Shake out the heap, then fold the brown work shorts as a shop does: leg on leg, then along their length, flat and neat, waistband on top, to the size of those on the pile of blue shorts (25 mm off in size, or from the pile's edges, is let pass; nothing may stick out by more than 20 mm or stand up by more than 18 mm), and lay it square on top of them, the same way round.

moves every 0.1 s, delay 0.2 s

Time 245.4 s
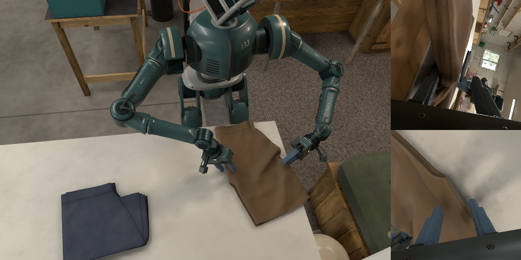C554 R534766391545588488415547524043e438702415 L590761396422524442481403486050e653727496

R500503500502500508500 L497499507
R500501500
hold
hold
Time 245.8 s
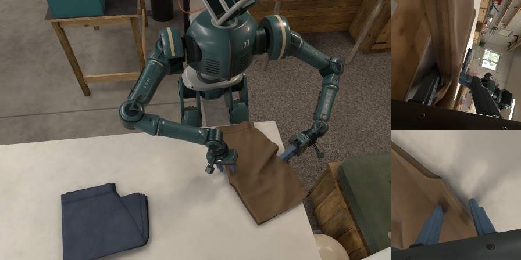C554 R534767391530595492408531526043e446699411 L589761400422524442480403486050e654726500

hold
hold
L500502500500500500490
L501504500500500500480
L501505501
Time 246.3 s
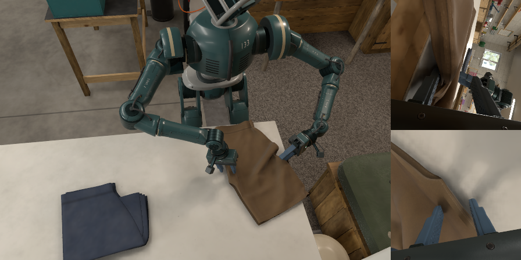C554 R534767391530595492408531526043e446699411 L588761400422524442480403486050e654726500

L501505501500500500481
L501505501
L501506501500500500488
L501505501
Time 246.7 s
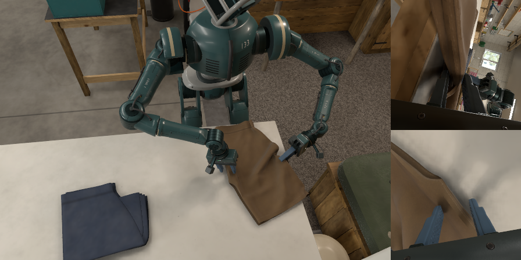C554 R534767391530595492408531526043e446699411 L589763400422524442480403486020e654727500

L501504501500500500494
L501504501500500500495
L501505500
hold
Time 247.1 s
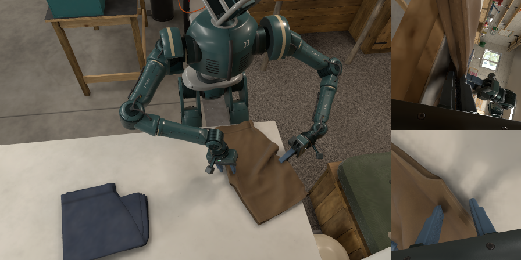C554 R534767391530595492408531526043e446699411 L589765401422524442480403486004e653728500

L500501500
L500500501500500500490
hold
L500500500
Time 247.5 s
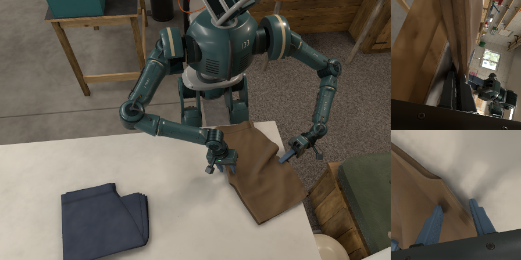C554 R534767391530595492408531526043e446699411 L590766401422524442481403486004e653729500

L500500499
L502500494
L505500489
L506500487
L506500487499500501500
